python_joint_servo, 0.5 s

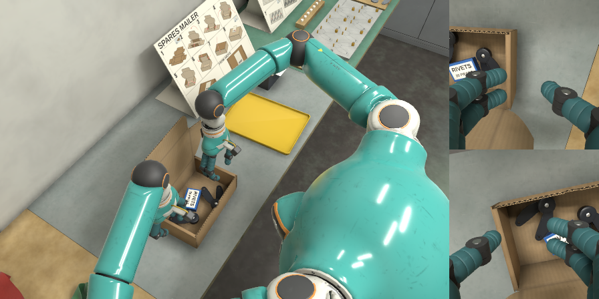R joints 95 49 -75 106 99 -87 -7, 405 -74 943, -13 2 -99, 11 99 1, 45, tips 0 -31 146, 12 30 147, -12 30 147. L joints 78 61 -52 118 92 -95 -15, 406 152 976, 0 -10 -99, -4 99 -10, 33, tips 0 26 145, 12 -25 147, -12 -25 147. Torso joints 469. Base. Camera 35 472 1881, 33 -51 -79, -84 -54 -1
right.servo_j([1.661, 0.847, -1.313, 1.842, 1.735, -1.510, -0.127])
right.gripper.move(0.045)
right.move_thumb(0.000, -0.031, 0.146)
right.move_index(0.012, 0.030, 0.147)
right.move_middle(-0.012, 0.030, 0.147)
left.servo_j([1.368, 1.068, -0.905, 2.061, 1.605, -1.654, -0.262])
left.gripper.move(0.033)
left.move_thumb(0.000, 0.026, 0.145)
left.move_index(0.012, -0.025, 0.147)
left.move_middle(-0.012, -0.025, 0.147)
torso.move(0.469)
base.move(0.000, 0.000, 0.000)

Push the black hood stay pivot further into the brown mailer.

right.servo_j([1.557, 0.619, -1.429, 1.638, 1.643, -1.432, -0.045])
right.move_thumb(0.000, -0.032, 0.146)
right.move_index(0.012, 0.031, 0.147)
right.move_middle(-0.012, 0.031, 0.147)
left.servo_j([1.363, 1.067, -0.907, 2.059, 1.603, -1.651, -0.263])
torso.move(0.470)
